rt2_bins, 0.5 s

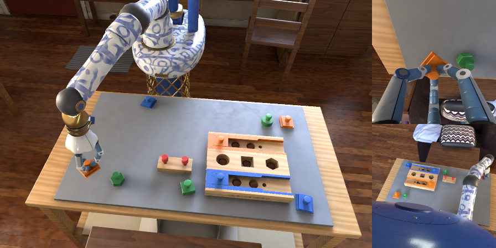R 713 -126 91, 16 -4 -99, 47 88 4, 12, tips 0 -15 145, 12 7 145, -12 7 145. Base. Camera 1153 239 843, -65 -6 -76, -10 99 1

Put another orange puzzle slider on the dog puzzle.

0 101 152 157 131 132 90 255 128 131 126 124 126 125 131 126 126 128 128 128
